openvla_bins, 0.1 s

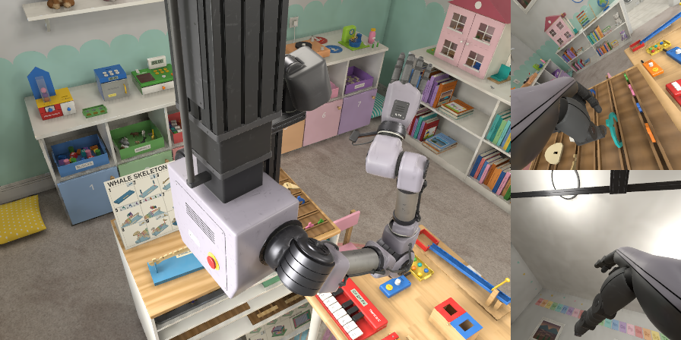R 357 -223 1031, 39 -61 69, 2 -75 -67, 96, tips 15 -12 123, 26 105 124, 5 106 125, -16 106 122, -40 102 103. L 116 165 1797, 1 76 65, -71 47 -53, 13, tips 15 -27 124, 22 -66 125, 5 -43 74, -11 -40 66, -27 -38 59. Base. Camera 1388, 2 -77 -64

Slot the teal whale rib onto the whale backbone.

128 128 128 128 128 128 255 128 128 128 128 128 128 128 128 128 128 128 128 128 128 128 128 129 130 128 128 128 35 128 128 128 128 128 128 128 128 128 128 128 128 128 128 128 128 128 128
